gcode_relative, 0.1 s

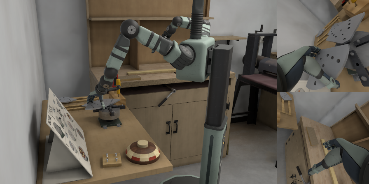R 416 -342 326, 0 -2 -100, 99 -17 1, 81, tips 13 -10 103, 18 89 104, 3 90 105, -11 90 102. L 487 373 128, 7 -2 -100, -94 33 -8, 81, tips 14 19 98, 18 -98 99, 4 -98 101, -10 -93 100. Base. Camera -307 1466 654, 42 -85 -32, -90 -44 1

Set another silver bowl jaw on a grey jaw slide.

T2 G91 G1 X2.8 Y-11.5 Z0.2 A0.0 B-0.2 C4.4 S80.6
